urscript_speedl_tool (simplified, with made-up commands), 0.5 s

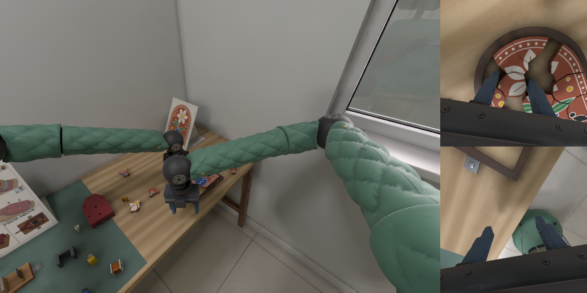R -125 595 388, 0 100 0, 100 0 2, 72. L -194 640 626, -2 99 14, 99 0 15, 49. Base. Camera 1429, 0 61 79, 100 0 0

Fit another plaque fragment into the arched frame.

right: speedl(in_tool([-0.017, -0.023, 0.001, 0.00, 0.00, 0.00]), a=5)
right: rq_move(89)
left: speedl(in_tool([0.004, 0.004, -0.043, 0.00, -0.09, 0.02]), a=5)
left: rq_move(141)
set_base([0.000, 0.000, 0.000])
